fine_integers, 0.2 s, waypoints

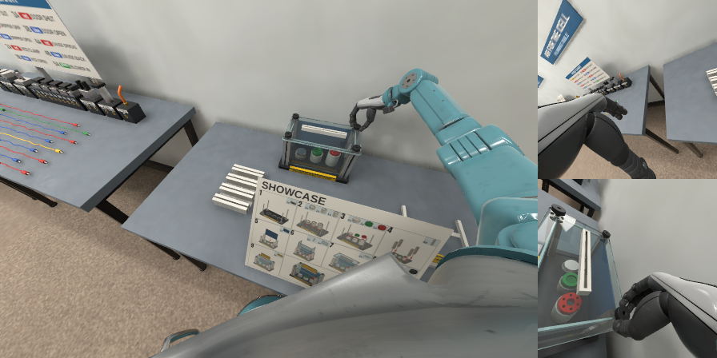R 575 -563 963, 0 0 -100, 99 17 0, 23, tips 15 28 125, 24 66 125, 7 66 126. L 424 377 1212, 0 0 -100, -100 0 0, 96, tips 15 12 123, 21 -106 124, 4 -106 125. Base. Head -20 52. Camera 127 -25 1391, 58 -21 -79, -34 -94 0
57472,-56306,96290,20189,24030,-23,2309,1545,2796,12452,2402,6615,12549,657,6595,12612,42355,37740,121247,22188,-22198,4,9600,1519,1203,12308,2117,-10568,12423,411,-10621,12529,0,0,0,-3467,9064

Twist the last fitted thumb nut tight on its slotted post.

57378,-56272,96190,20709,23584,-24,603,1645,4096,12052,2302,5715,12349,557,5995,12312,42337,37727,121259,22190,-22199,4,9600,1519,1203,12308,2117,-10568,12423,411,-10621,12529,-16,-8,-3,-3460,9062
